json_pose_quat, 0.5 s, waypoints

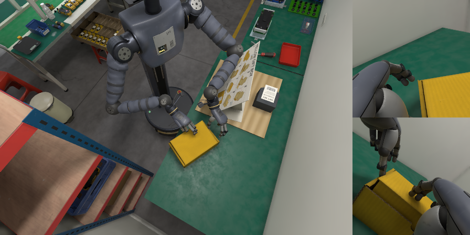R 498 -130 886, 44 5 -90, 89 11 44, 78, tips 15 2 124, 24 94 125, 6 94 125, -10 41 66, -21 39 60. L 601 -26 898, 26 -41 -87, -96 -18 -20, 68, tips 15 -5 124, 24 -88 126, 7 -88 125, -10 -41 66, -21 -40 59. Base. Camera 759 -352 1815, -36 20 -91, 59 80 -6
{"right": {"position": [0.498, -0.130, 0.886], "rotation": [0.151, 0.645, 0.729, 0.171], "gripper": 0.078, "thumb": [0.015, 0.002, 0.124], "index": [0.024, 0.094, 0.125], "middle": [0.006, 0.094, 0.125], "ring": [-0.010, 0.041, 0.066], "little": [-0.021, 0.039, 0.060]}, "left": {"position": [0.601, -0.026, 0.898], "rotation": [0.070, 0.730, -0.636, 0.241], "gripper": 0.068, "thumb": [0.015, -0.005, 0.124], "index": [0.024, -0.088, 0.126], "middle": [0.007, -0.088, 0.125], "ring": [-0.010, -0.041, 0.066], "little": [-0.021, -0.040, 0.059]}, "base": [0.000, 0.000, 0.000]}

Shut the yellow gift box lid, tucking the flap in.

{"right": {"position": [0.495, -0.130, 0.866], "rotation": [0.127, 0.651, 0.735, 0.142], "gripper": 0.072, "thumb": [0.015, 0.001, 0.124], "index": [0.024, 0.088, 0.125], "middle": [0.007, 0.089, 0.126], "little": [-0.021, 0.039, 0.059]}, "left": {"position": [0.602, -0.029, 0.888], "rotation": [0.063, 0.730, -0.636, 0.243], "thumb": [0.015, -0.006, 0.125], "middle": [0.007, -0.087, 0.125], "little": [-0.022, -0.040, 0.059]}}
